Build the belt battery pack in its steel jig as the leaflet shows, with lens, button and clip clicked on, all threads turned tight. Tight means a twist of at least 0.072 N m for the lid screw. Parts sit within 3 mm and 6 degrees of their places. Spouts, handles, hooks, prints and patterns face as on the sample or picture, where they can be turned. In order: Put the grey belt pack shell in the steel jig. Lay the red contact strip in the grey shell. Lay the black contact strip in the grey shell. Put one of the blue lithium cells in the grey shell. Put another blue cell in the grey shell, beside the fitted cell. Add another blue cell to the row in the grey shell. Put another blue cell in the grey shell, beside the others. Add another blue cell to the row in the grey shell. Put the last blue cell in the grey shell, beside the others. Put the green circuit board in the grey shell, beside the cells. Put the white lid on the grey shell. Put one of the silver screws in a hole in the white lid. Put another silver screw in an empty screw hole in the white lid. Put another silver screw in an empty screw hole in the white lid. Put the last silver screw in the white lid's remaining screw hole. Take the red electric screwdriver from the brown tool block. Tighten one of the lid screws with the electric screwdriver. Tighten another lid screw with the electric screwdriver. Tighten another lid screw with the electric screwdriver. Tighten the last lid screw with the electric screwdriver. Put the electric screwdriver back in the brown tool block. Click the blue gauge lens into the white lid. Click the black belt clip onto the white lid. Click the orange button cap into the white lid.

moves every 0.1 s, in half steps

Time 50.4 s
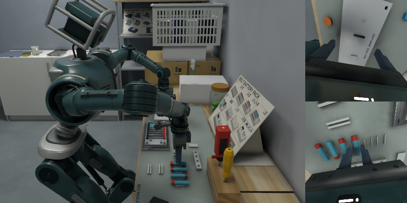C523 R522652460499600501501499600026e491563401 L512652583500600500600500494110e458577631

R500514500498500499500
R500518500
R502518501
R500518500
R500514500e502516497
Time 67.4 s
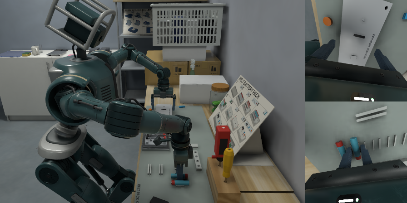C523 R522658441500600500501500600026e481570387 L512652583500600500600500494110e458577631

R500500500500500500485
hold
hold
hold
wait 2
R500488500
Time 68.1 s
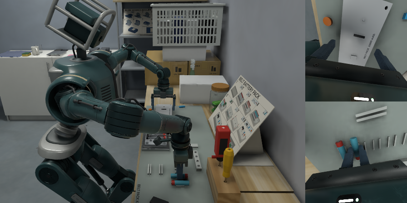C523 R522658441500600500501500600017e481570387 L512652583500600500600500494110e458577631

R499472502
R499452509502500501500
R496442519504500501500
R484450550507500500500
R474466582510500500500e522476528
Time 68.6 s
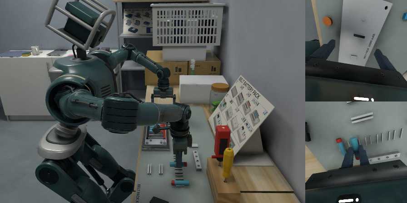C523 R521646447500600503501497600017e480566387 L512652583500600500600500494110e458577631

R471484600510500500500
R469494603512500501500
R468500604512500501500
R468500607513500499500
R469500606513500499500
